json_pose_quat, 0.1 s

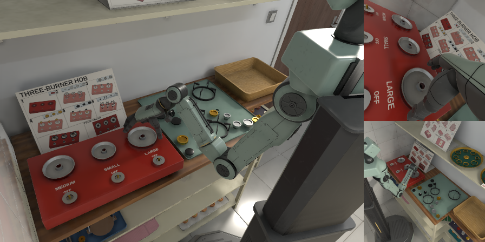R 438 372 112, 0 -1 -100, 38 93 -1, 115, tips 22 -10 149, 30 147 138, 5 151 144, -13 52 67. Base. Camera -385 467 909, 72 -23 -65, -22 -97 9
{"arm": {"position": [0.438, 0.372, 0.112], "rotation": [0.001, -0.193, -0.981, 0.003], "gripper": 0.115, "thumb": [0.022, -0.010, 0.149], "index": [0.030, 0.147, 0.138], "middle": [0.005, 0.151, 0.144], "ring": [-0.013, 0.052, 0.067]}, "base": [0.000, 0.000, 0.000]}

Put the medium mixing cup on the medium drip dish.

{"arm": {"position": [0.439, 0.366, 0.118], "rotation": [0.001, -0.201, -0.980, 0.003], "thumb": [0.020, -0.005, 0.149], "index": [0.030, 0.122, 0.149], "middle": [0.008, 0.123, 0.149], "ring": [-0.013, 0.048, 0.080]}}
